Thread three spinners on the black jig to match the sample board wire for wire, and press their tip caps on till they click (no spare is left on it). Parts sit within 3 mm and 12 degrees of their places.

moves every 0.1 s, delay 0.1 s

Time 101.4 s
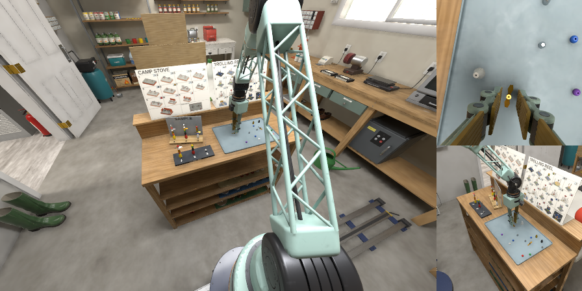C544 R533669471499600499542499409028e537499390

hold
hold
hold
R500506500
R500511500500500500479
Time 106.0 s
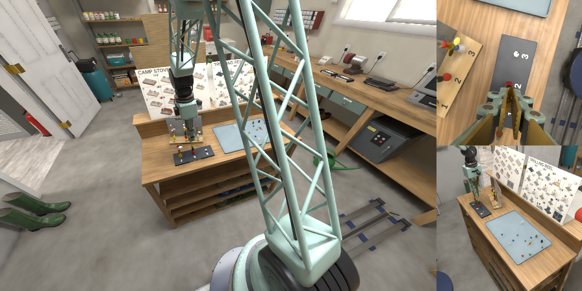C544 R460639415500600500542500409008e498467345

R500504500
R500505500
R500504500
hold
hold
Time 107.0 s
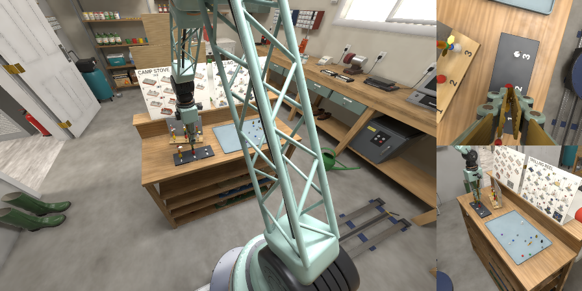C544 R460647415500600500542500409008e496471349

hold
hold
R500500500
hold
hold
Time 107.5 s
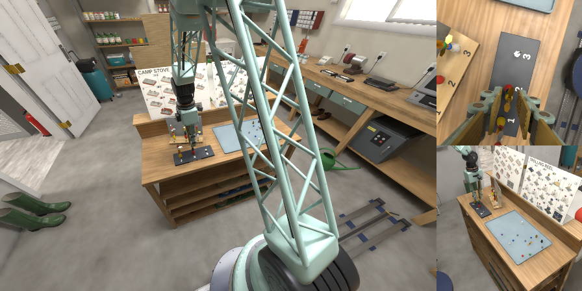C544 R460648415500600500542500409028e495471350

hold
R500485500
R501470501500499500500
R507466502500496500500
R515475505500492500500
R529485510500487500500
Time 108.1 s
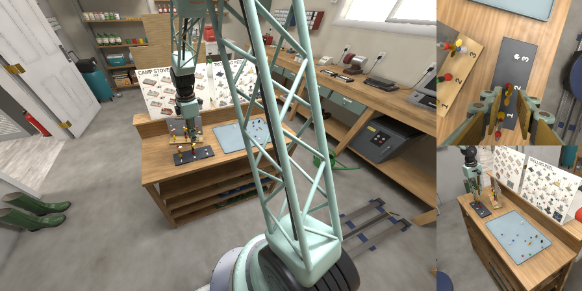C544 R462637415500600501546501411029e499466344

R543491515499484500500
R551498518499483499500
R553502518500483499500
R553504518500483499500
R553506519500482499500
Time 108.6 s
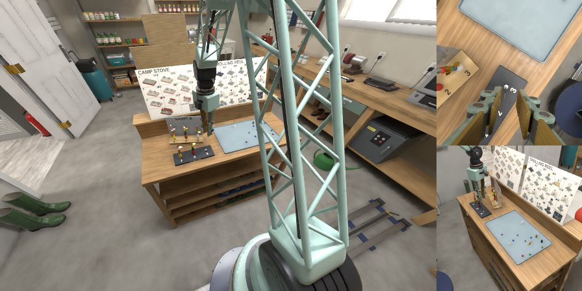C544 R487634424499600500571501429029e513464346

R552509518501482498500
R551512517501483498500
R551514518501483498500
R551516518501483498500
R551516517501482498500
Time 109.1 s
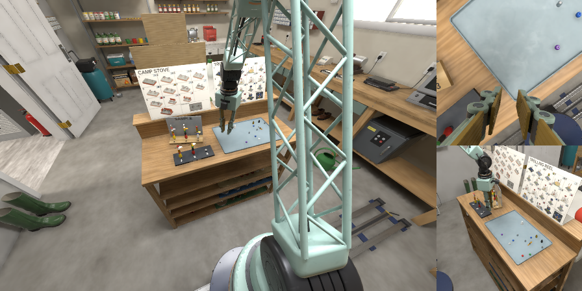C544 R515640433498600499590501457029e527467355

R551516518501482498500
R551516518501483498500
R550516518501483498500
R550516518501482498500
R550516518501482498500
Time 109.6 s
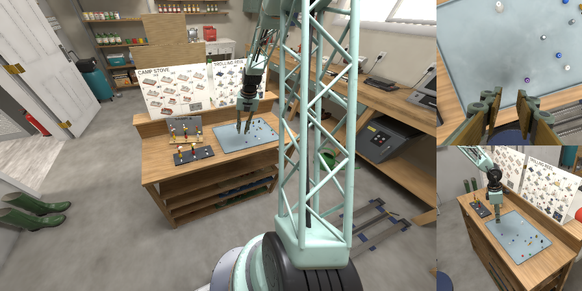C544 R543648443498600499599502490029e542474365

R551516518502483498500
R551517518502483498500
R546519516501484498500
R540522515501485498500
R529525511502487498500
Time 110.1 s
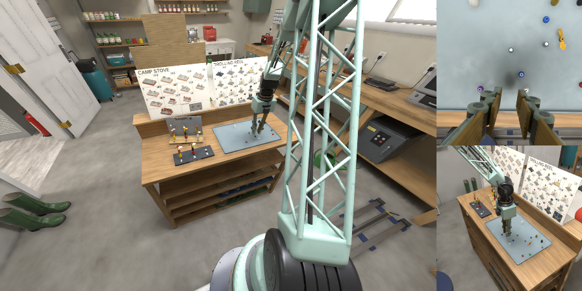C544 R569658451499600499598502522029e558483374

R517526506502490498500
R507523503
R501517501
R499508500501500499500
R499502500
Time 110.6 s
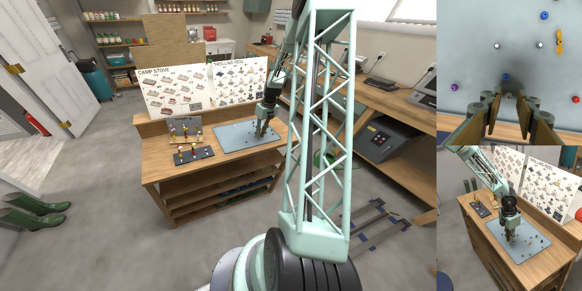C544 R576669454500600499594501534029e564492382

hold
hold
R500508500
R500514500
R500512500
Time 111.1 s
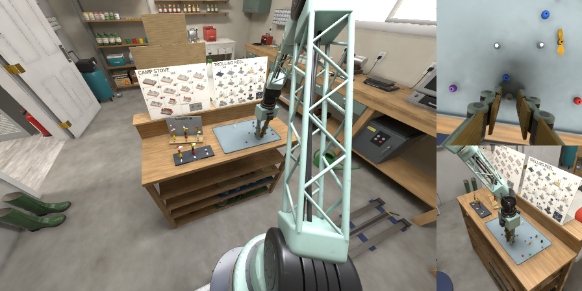C544 R576671454500600500594500534029e564492383

hold
hold
R500500500500500500481
hold
hold
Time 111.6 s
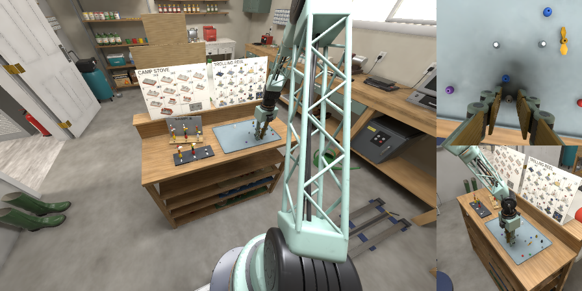C544 R576673454500600500594500534028e564494384

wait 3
R500500500500500500496
hold
hold
R499486500
R498472500
R493465497
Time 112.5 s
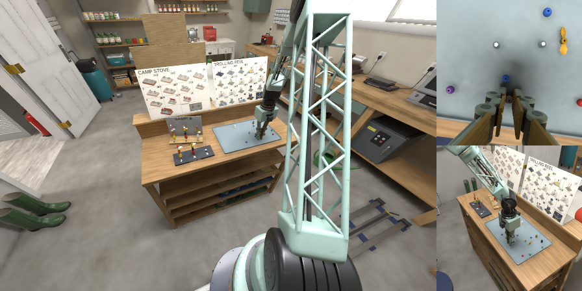C544 R576671453500600500594500534013e564493382

R485470495
R470474490
R459477486
R453481485
R451484484
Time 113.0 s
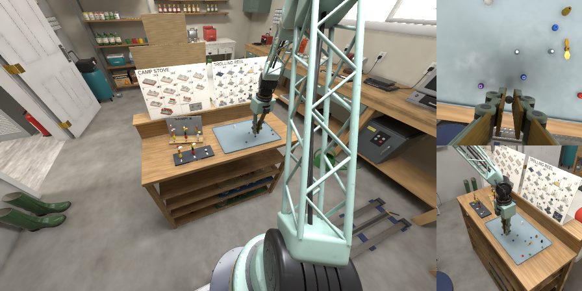C544 R564655450500600501594499533013e555481373

R451485483
R451485483
R451486483
R451486484
R451485483
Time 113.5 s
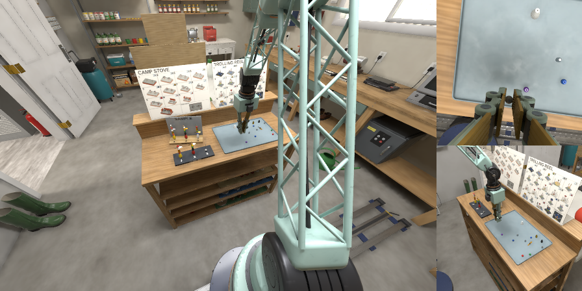C544 R537646441501600501594498533013e539472363

R451485483
R451485484
R451486484
R451487483
R450489483
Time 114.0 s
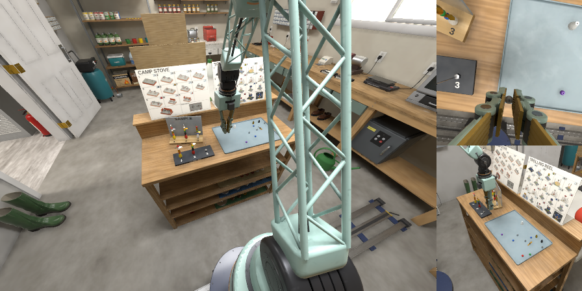C544 R513639433501600501594498533013e525466353

R449492483
R449494483
R450497483
R450499483
R452501484
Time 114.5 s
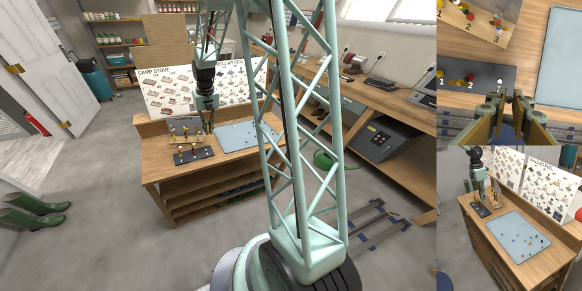C544 R485634424502600501594498533013e511464346

R456502486
R464506489
R472510492
R483512495
R492511498
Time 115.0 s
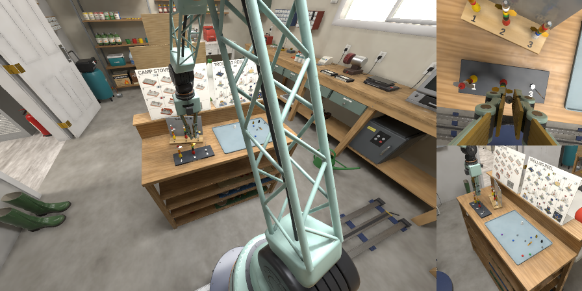C544 R461636416501600500594499534013e499466344

R498507500
hold
hold
hold
hold
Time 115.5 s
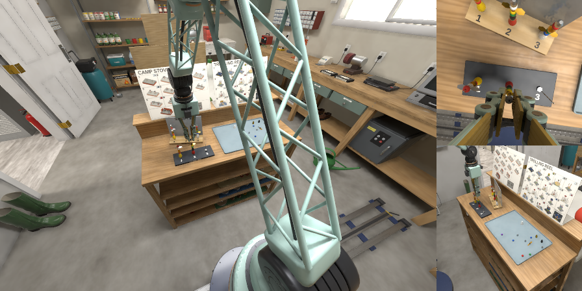C544 R459639415500600500594500534013e497467345

R500502500
R500503500
R500505500
R500505500
R500504500
R500502500
